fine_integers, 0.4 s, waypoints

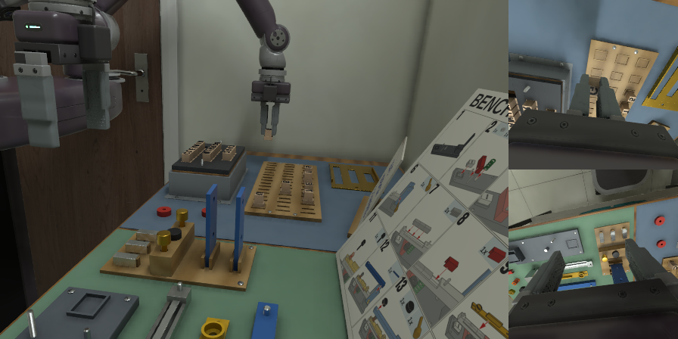R 280 -225 199, 0 0 -100, -1 100 0, 94. L 462 309 108, 0 -1 -100, 100 1 0, 16. Base. Camera 551 -617 292, -12 95 -30, 99 15 5
28017,-22535,19932,121,-31374,-1,9400,46233,30942,10784,22044,22223,-149,1588,0,0,0

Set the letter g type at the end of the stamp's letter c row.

28057,-22537,19929,121,-31384,-15,9400,34648,26097,12039,21981,22208,-1169,0,-14,-12,-1
